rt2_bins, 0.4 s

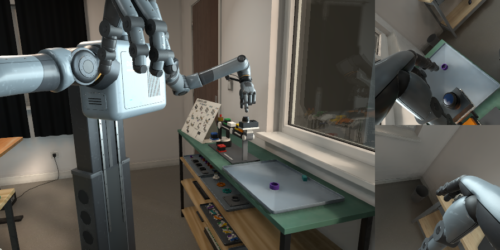R 456 -440 521, 0 0 -100, 98 -18 0, 96, tips 17 -13 122, 29 106 123, 6 107 125, -18 107 121. L 293 601 307, -1 1 -100, -58 82 1, 70, tips 17 13 122, 29 -105 124, 6 -43 78, -13 -40 67. Base. Camera 696 -714 515, -48 85 -21, 87 49 -2

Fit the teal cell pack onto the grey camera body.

0 128 128 128 128 128 128 0 128 128 128 128 128 128 128 128 128 128 128 128 136 124 129 131 126 128 110 128 116 129 127 137 129 128 128 128 128 128 128 128 128 128
